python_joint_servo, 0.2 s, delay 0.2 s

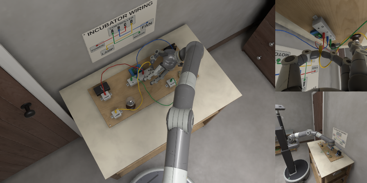R joints 40 65 -19 47 -82 -105 10, 700 -393 138, 49 57 -66, -75 66 0, 4, tips 0 -17 158, 30 94 176, 0 10 161, -30 94 176. Torso joints 701. Base. Camera 225 46 1453, 28 -20 -94, -60 -80 0
arm.servo_j([0.696, 1.127, -0.331, 0.828, -1.429, -1.829, 0.169])
arm.gripper.move(0.004)
arm.move_thumb(0.000, -0.017, 0.158)
arm.move_index(0.030, 0.094, 0.176)
arm.move_middle(0.000, 0.010, 0.161)
arm.move_ring(-0.030, 0.094, 0.176)
torso.move(0.701)
base.move(0.000, 0.000, 0.000)

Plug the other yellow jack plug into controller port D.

arm.servo_j([0.744, 1.211, -0.271, 0.792, -1.354, -1.811, 0.120])
arm.gripper.move(0.000)
arm.move_thumb(0.000, -0.002, 0.149)
arm.move_index(0.030, 0.093, 0.176)
arm.move_middle(0.000, -0.014, 0.144)
arm.move_ring(-0.030, 0.094, 0.177)
